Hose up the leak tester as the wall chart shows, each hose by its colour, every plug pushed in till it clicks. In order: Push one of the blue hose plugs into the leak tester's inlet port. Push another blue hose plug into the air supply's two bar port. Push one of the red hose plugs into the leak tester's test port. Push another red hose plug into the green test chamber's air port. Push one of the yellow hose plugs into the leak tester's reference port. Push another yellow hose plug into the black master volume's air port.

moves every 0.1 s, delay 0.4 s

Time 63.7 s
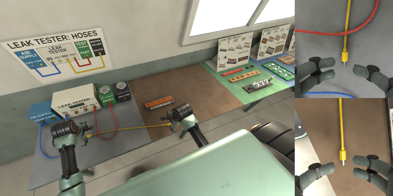C552 R537672333495598521489479597027t500477630i512522631m488522630e576628250 L407673313491597522529524407028t500523630i512478631m488478631e441630227

R501515500 L500514500
R501511498 L501511498
R500507498 L501507498
R500504499 L500504499
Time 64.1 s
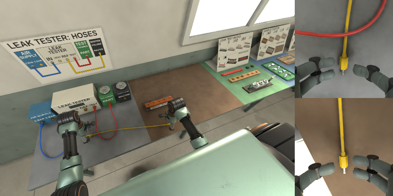C552 R537682335500600500491500600027t500477630i512522631m488522630e569630262 L406683316499600500533500406028t500523630i512478631m488478631e435626241

hold
hold
hold
hold
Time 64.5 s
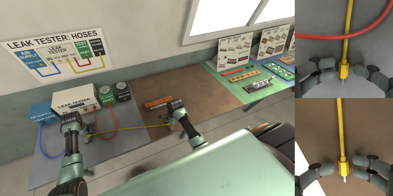C552 R537687335500600500492500600027t500477630i512522631m488522630e568630262 L406687316499600500533500406028t500523630i512478631m488478631e434626242

hold
Rt500505500i500495500m500495500 Lt500494500i500505500m500505500
hold
Rt500505500i500495500m500495500 Li500505500m500505500
